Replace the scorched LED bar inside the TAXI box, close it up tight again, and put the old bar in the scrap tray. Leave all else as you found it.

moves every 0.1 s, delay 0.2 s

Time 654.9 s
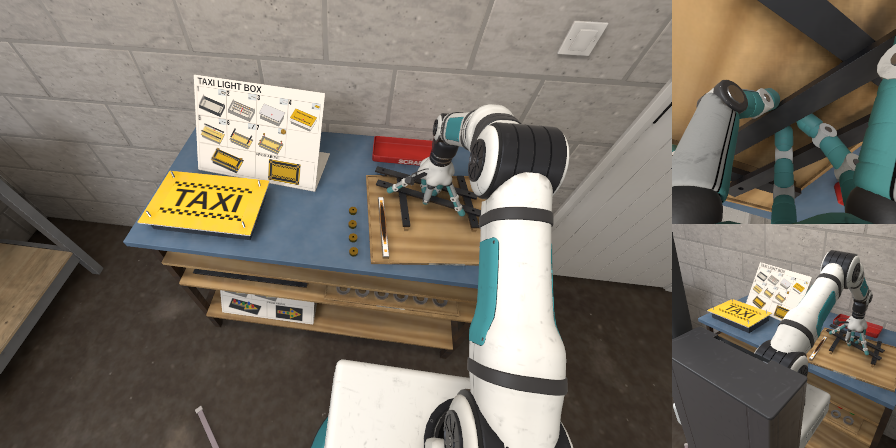C552 R571687421500600500541500591024t500481647i613463629m512516647r488516647l392464633e559572334 E508553

Rt500515491i495502505m492489492r508489492l501501501
Rt500517490i493503506m492488492r508488492l504501503
R500496499i493502506l504501503
R500491499i494502505r506488493l503501502
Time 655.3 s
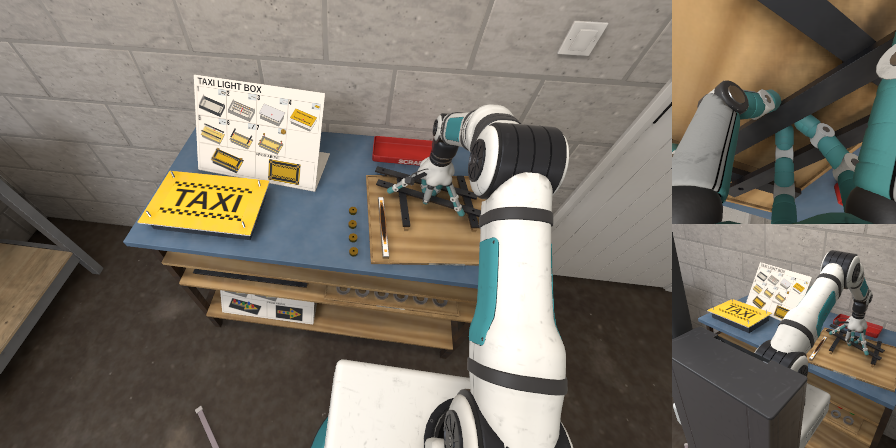C552 R571687421500600500541500591020t500482646i610464632m510515646r490515646l394466635e559572334 E508553

R499484496500499500500i494502505m494487493l501501501
R497478491500497500500
R493469484500496500500
R489462476500495500500
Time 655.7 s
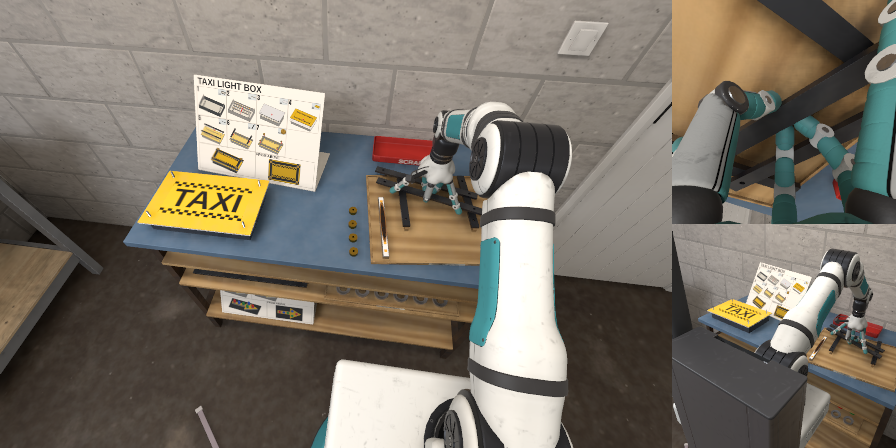C552 R571682420500600500540500592019t500482646i602467639m509515646r490515646l401468641e559568331 E508553

R485463468500494500500
R482474461500494500500r505488494l501500500
R481485459499494500500
R481493459499495500500
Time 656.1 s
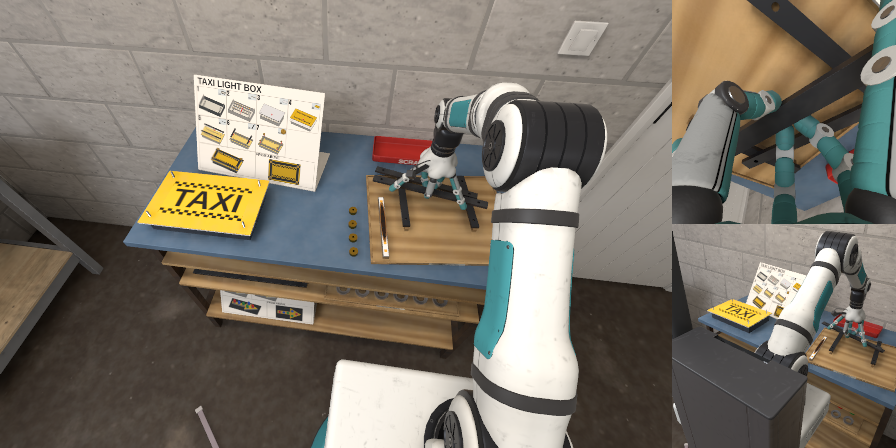C552 R565668410500600501533499595019t500482646i600467640m510515646r490515646l400468640e555552320 E508553

R481498460499495501500m495487493r505487493l504501502
R482499460499495501500l506502503
R482498460500496500500
R481498459500496500500l506502503
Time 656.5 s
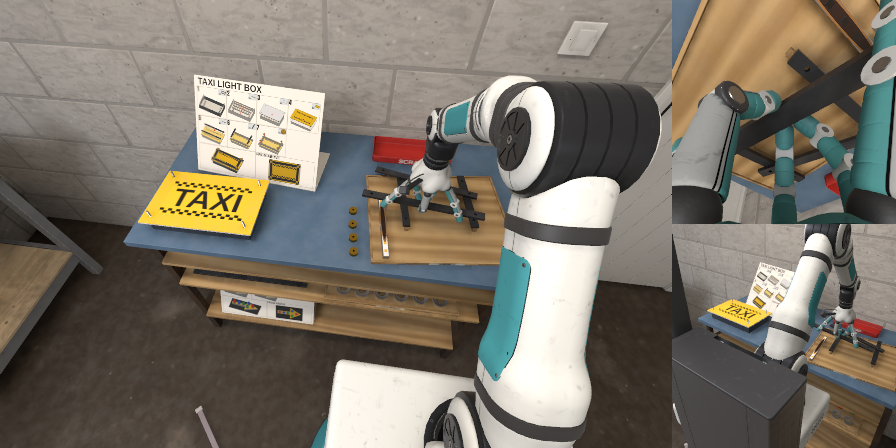C552 R557666393500600500525500597019t500482646i600467640m510515646r490514646l403469641e552543309 E508553

R482499460499495500500
R483499461499495501500
R485499467500496501500
R489499476500497500500m496486492r504487493l502500501
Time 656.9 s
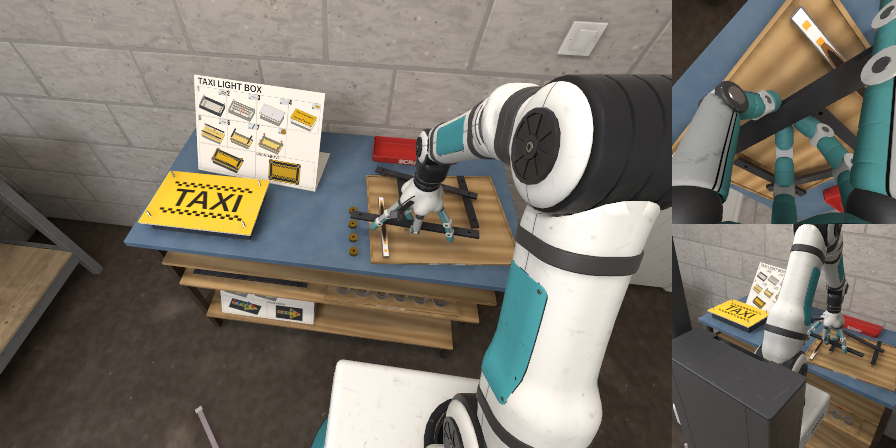C552 R548666376500600500518500598019t500482646i600467640m510515646r490514646l409471644e549536298 E508553

R494499486
hold
hold
R502499499499500501500
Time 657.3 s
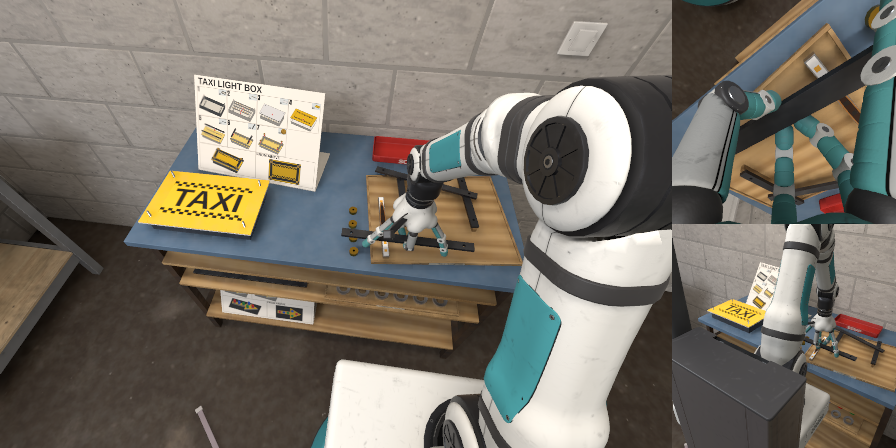C552 R544666368500600501515499599019t500482646i600467640m510514646r490514646l411471645e547533293 E508553

hold
R501498499500500500500
Rm497487493 B501503500
B502510500
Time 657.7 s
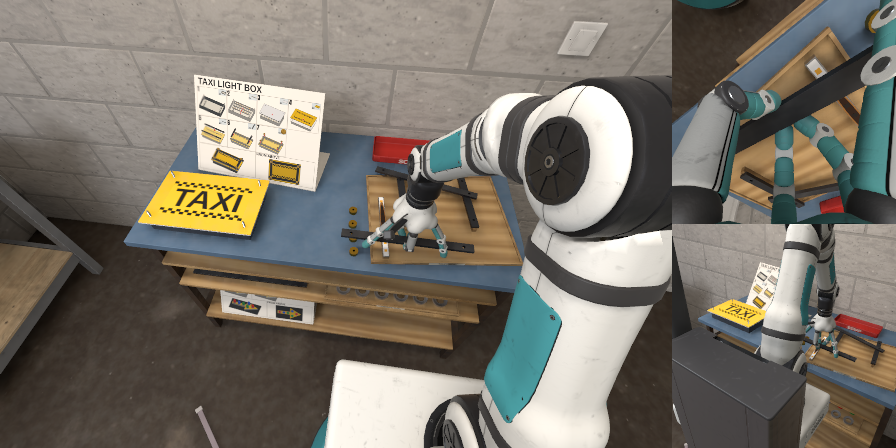C552 R544666368500600500515501599019t500482646i600467640m510514646r490514646l411471645e547534293 E508553

B504521500
B507532500
B510543500
B511551500
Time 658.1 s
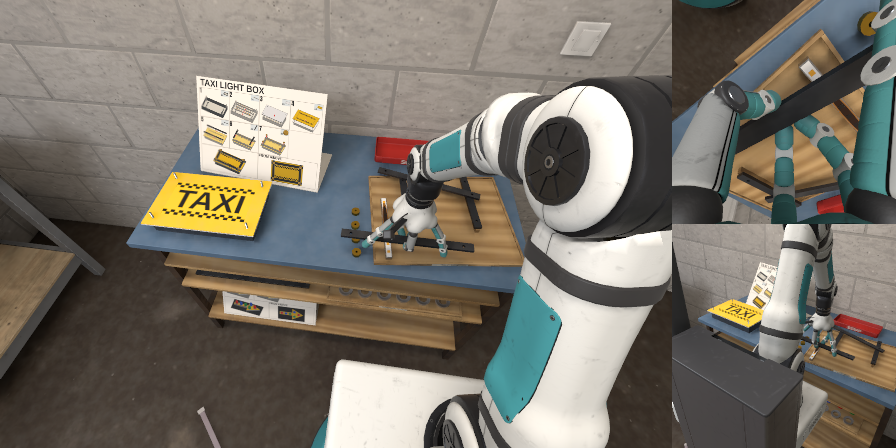C552 R543666368500600500515500599019t500482646i600467640m510514646r490514646l411471645e544534295 E508553

Rt500517490m497486493r503487493 B512557500
B514562500
B515565499
B515566499
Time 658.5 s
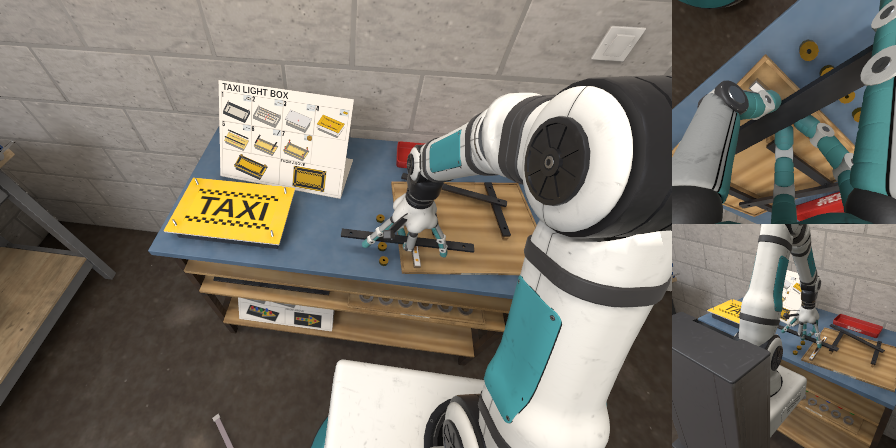C552 R544666368500600500515500599019t500482646i600467640m510514646r490514646l411471645e544534295 E508553

B514564500
R501499498 B513561500
B512556500
B510549500
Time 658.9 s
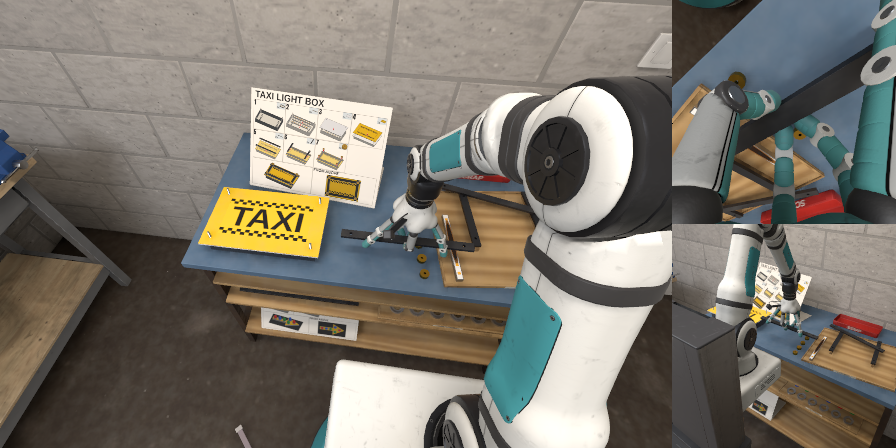C552 R544666368500600500515500599019t500482646i600467640m510514646r490514646l411471645e545533294 E508553

B508539500
Rm497486493r502487494 B507529500
B505519500
hold
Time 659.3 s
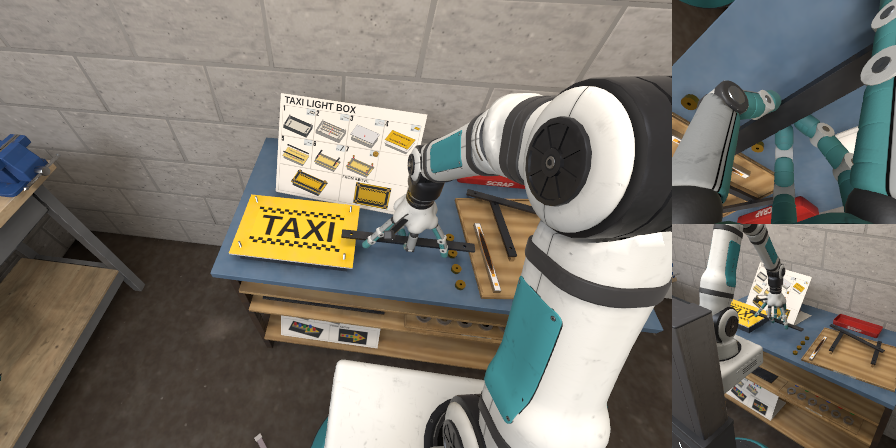C552 R545666367500600500515500599019t500482646i600467640m510514646r490514646l411471645e548533293 E508553

hold
hold
hold
hold
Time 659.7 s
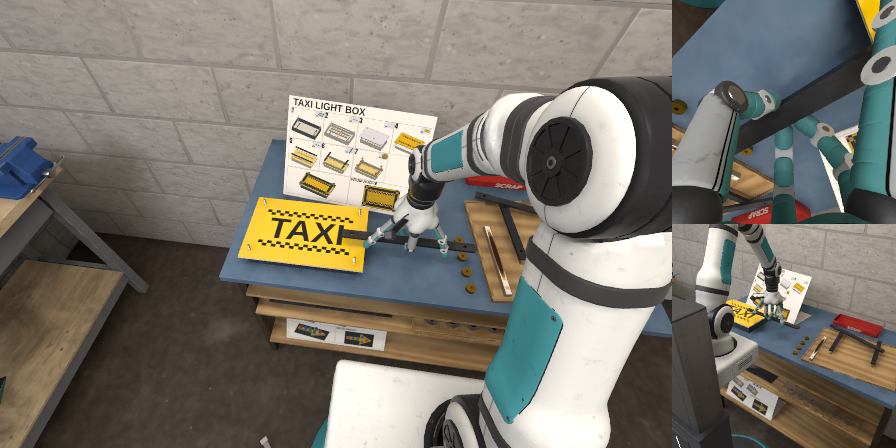C552 R544666367500600500515500599019t500482646i600467640m510514646r490514646l411471645e548533293 E508553

hold
hold
hold
R492499499m498486494r501486494
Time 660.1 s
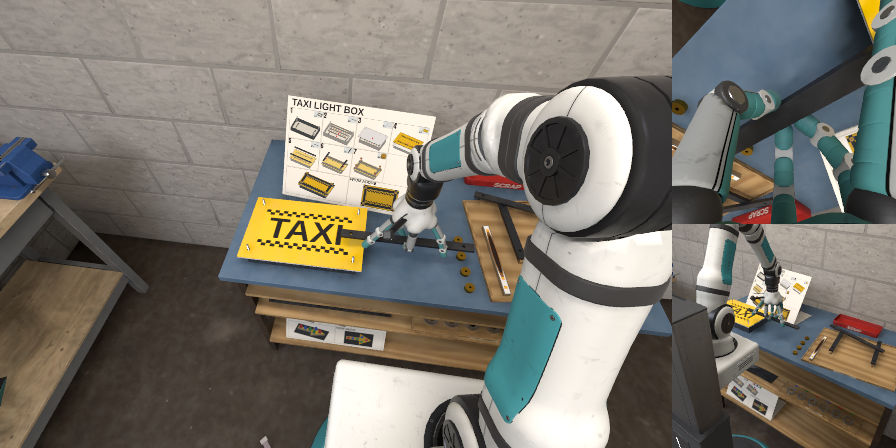C552 R544666368500600500515500599019t500482646i600467640m510514646r490514646l411471645e547534293 E508553

R482499498
R467499498
R455499498
R444499498
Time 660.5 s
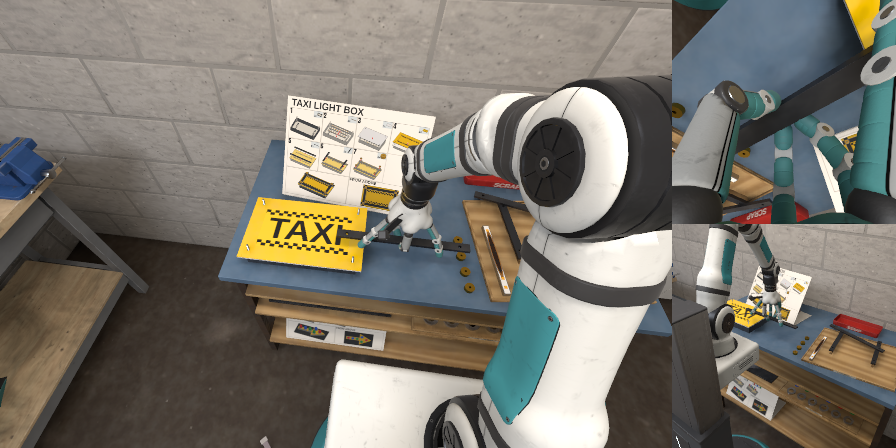C552 R538666367500600500515500599020t500482646i600467640m510514646r489514646l411471645e545534293 E508553

R439499498
R438499497
R438499498
R438500497
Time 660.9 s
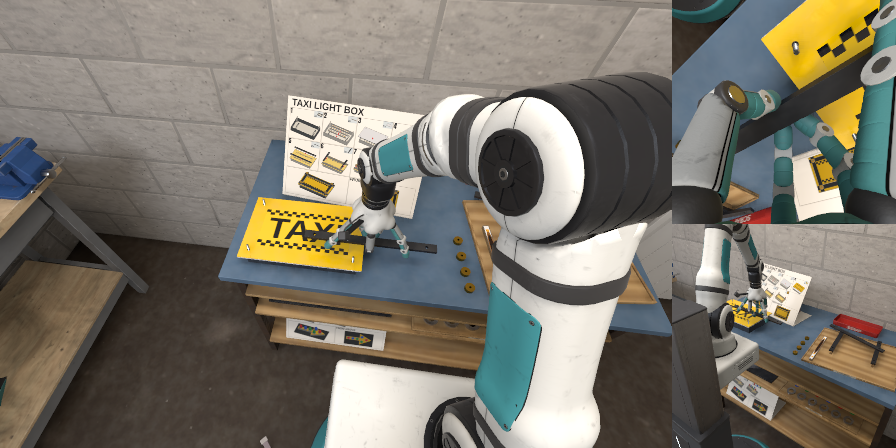C552 R514666367501600500515500599020t500482646i600467640m510514646r489514646l411471645e536536295 E508553

R440501498
R448505498
R458509498
R471511498
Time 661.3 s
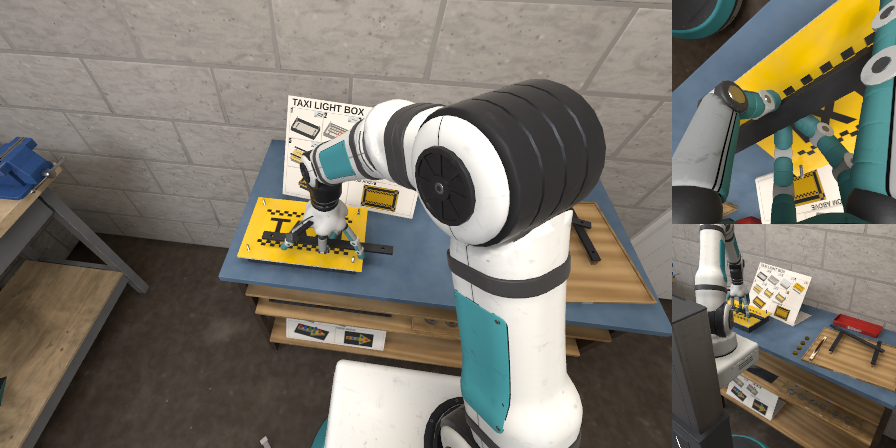C552 R488667367501600500515500599020t500482646i600467640m510514646r489514646l411471645e525540299 E508553

R483511499
R493506499
hold
Rm499485493r502487494
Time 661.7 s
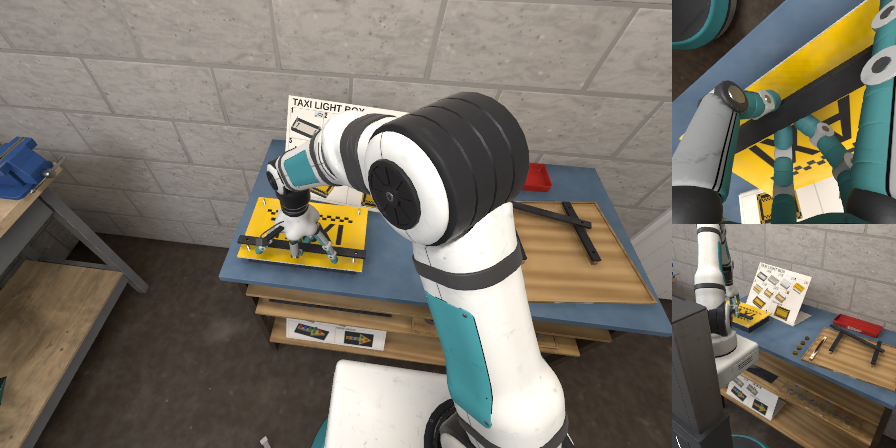C552 R477672367500600500515500599020t500482646i600467640m510514646r489514646l411471645e520544301 E508553

hold
hold
R501502499500499500500
R502505499
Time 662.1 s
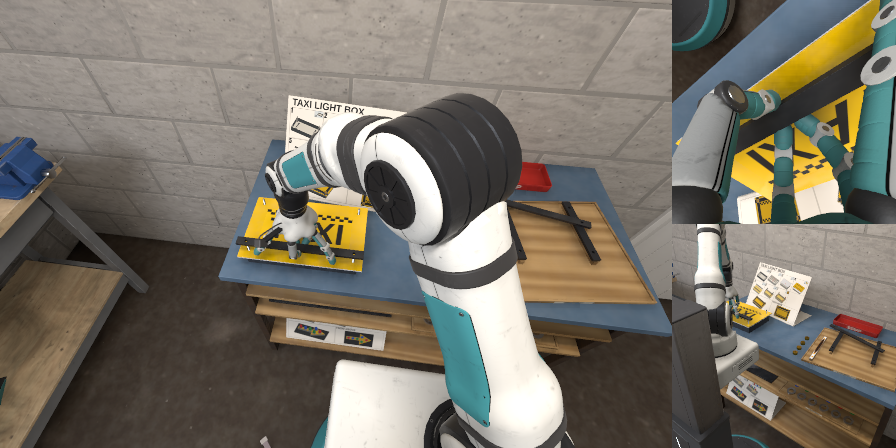C552 R476672367500600500515500599020t500481646i600467640m511514646r489514646l411471645e520544301 E508553

R502506500501499500500
R501505500
R501503500
R502501500
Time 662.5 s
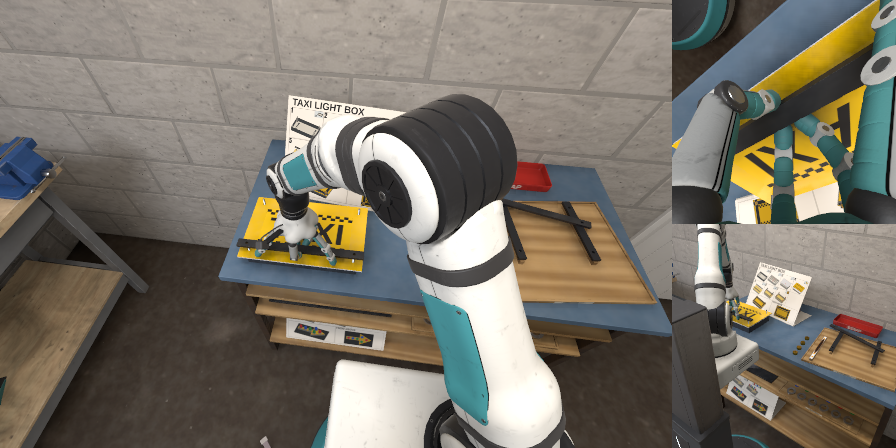C552 R477674367500600500513500599020t500481646i600467640m511514646r489514646l411471645e519545302 E508553

R502499499
R501499497
R500499495
R500499496
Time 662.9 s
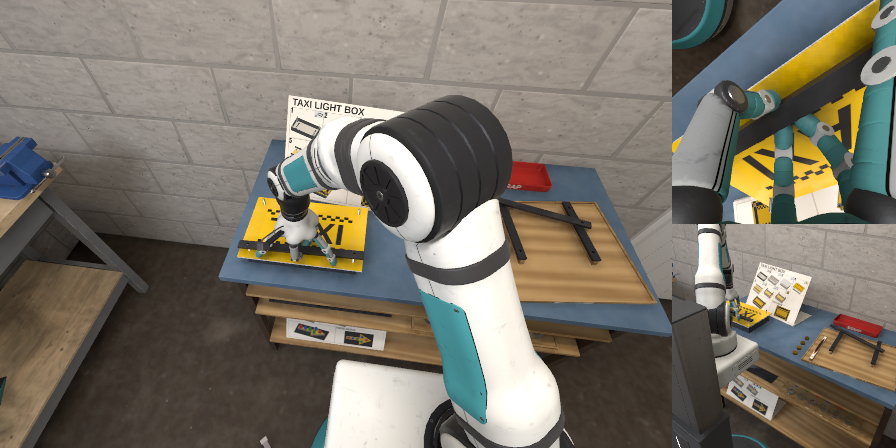C552 R477675367500600500513500599020t500481646i600467640m511513646r490514646l411471645e519545303 E508553

R500499498
R499500499
R500500500
R501499501
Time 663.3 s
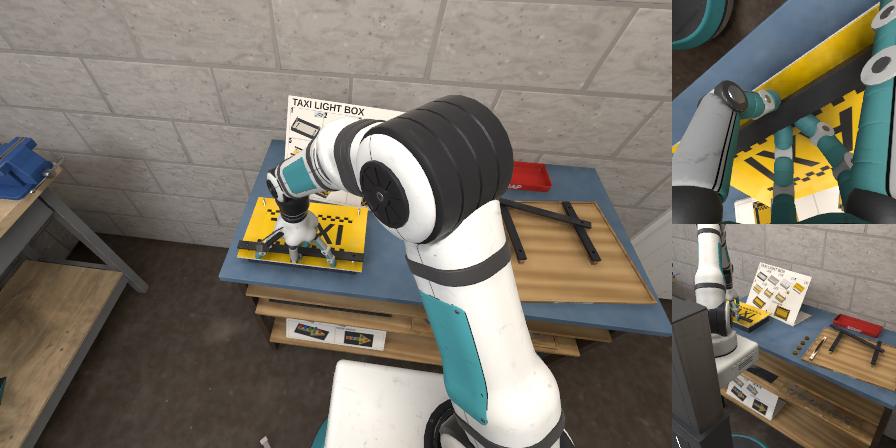C552 R477675366500600501514499599020t500481646i600467640m511514646r489514646l411471645e519545302 E508553

R502499501
R502500499
hold
hold
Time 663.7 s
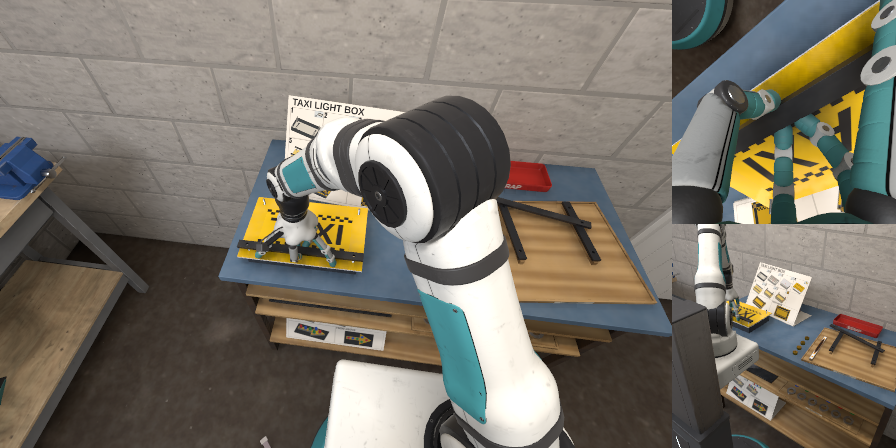C552 R477676367500600500513500599020t500481646i600467640m511514646r489514646l411471645e519545303 E508553

hold
R500501499
R501503499
R501504499
R501503499
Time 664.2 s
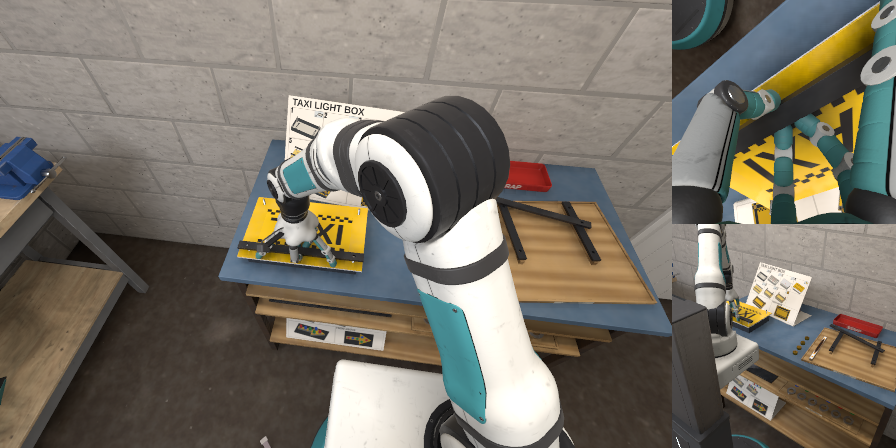C552 R477677367500600500513500599020t500481646i600467640m511514646r489514646l411471645e519545303 E508553

hold
hold
hold
R501499499t500510495m499493497r501494497
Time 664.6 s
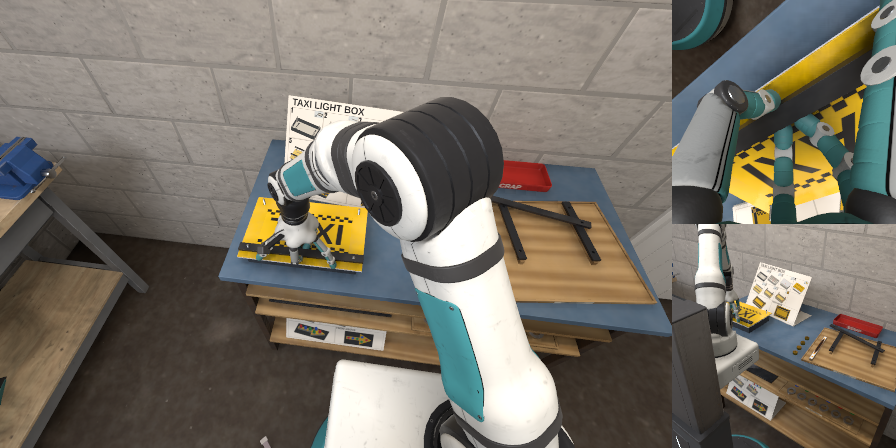C552 R477678367500600501513499599020t500481646i600467640m511514646r489514646l411471645e518546304 E508553

Rt500499500m500499500r500499500
Rm501500500r499500500
Rm501501500r499501500
Rt500500499
Rm501501500r499501500
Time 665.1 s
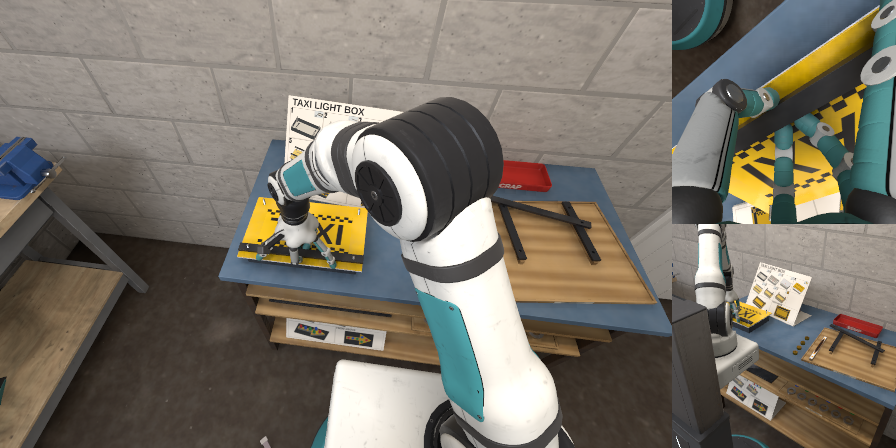C552 R477678367500600500513499599022t500479647i600467640m511515647r489515646l411471645e518546304 E508553

Rt500496499i501500499m504504499r496504499l498500499
Rt500494500i506498495m504505500r496505500l488496493
Rt500495500i507498494l487496492
Rt500499501i509497492l487496492
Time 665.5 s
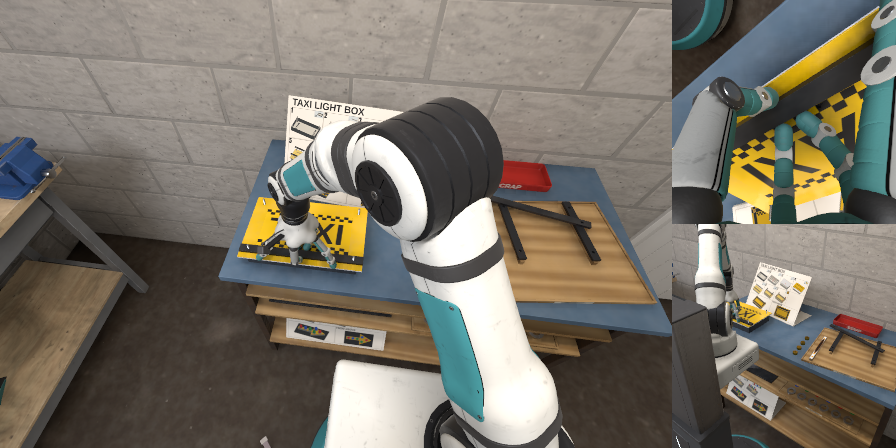C552 R477678367500600500513500599028t500477646i600468640m513517646r487517646l410471645e518546304 E508553

R501495499i508497494l489496492
R502487499i506498495m500501500r500501500l491497493
R510479501500501500500l492498494
R523473505500502500500
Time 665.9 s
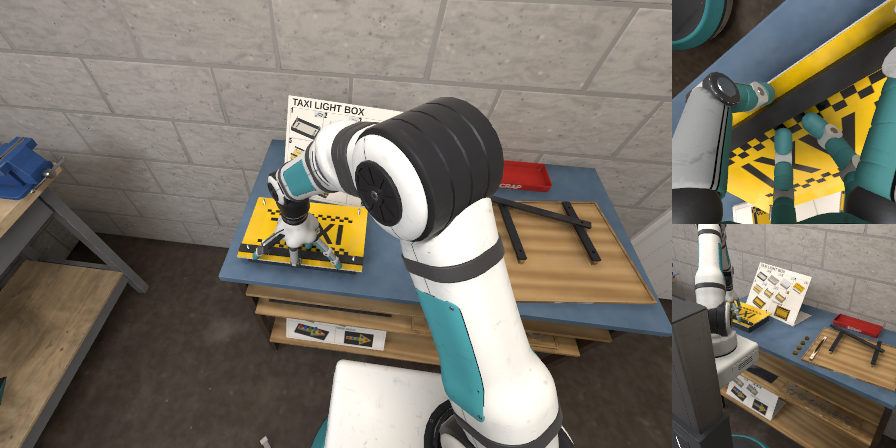C552 R477677367500600500513500599035t500474647i610464631m515520647r485520646l394465635e519545303 E508553

R536475509500502500500l497499497
R544483512500503500500
R547492512499503500500
R546497512500503500500
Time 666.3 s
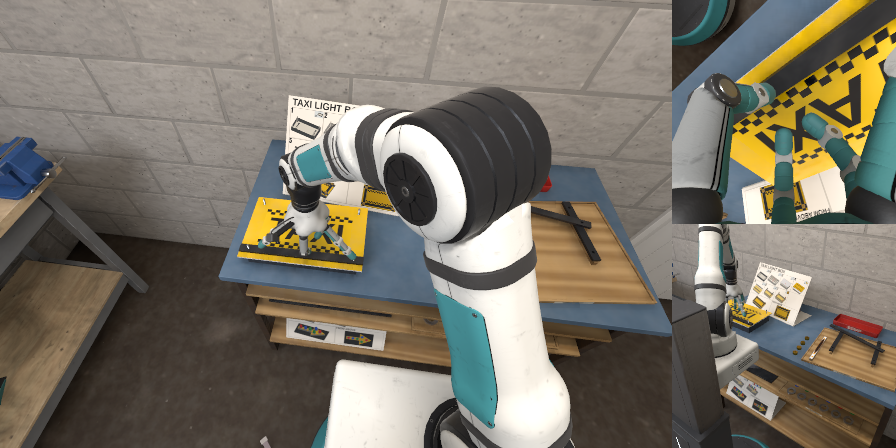C552 R488667370500600501516499599036t500474647i612463629m515521647r485521646l388464630e527540300 E508553

R545499511500503500500l498499498
R545499511
R545498512500502499500
R545498512500503499500l496499496
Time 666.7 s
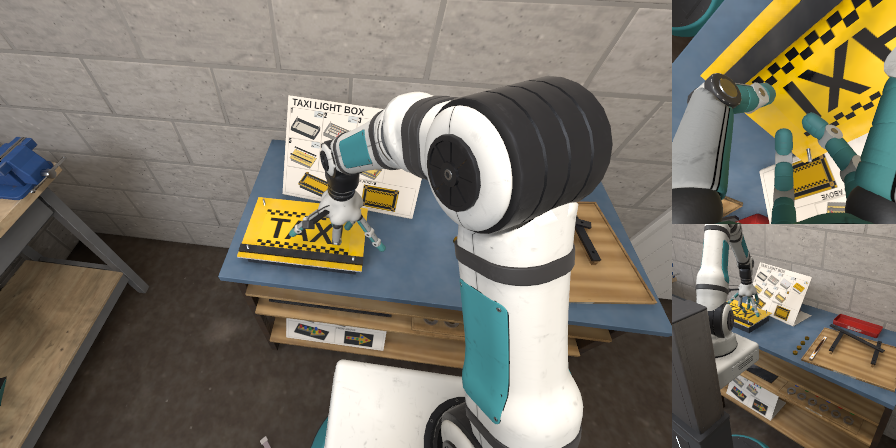C552 R507666375499600500520500598036t500474647i612463629m515521647r485521646l391464633e535539301 E508553

R545499512500503499500
R545499511500503500500
R545498511501503500500
R545498512501503499500
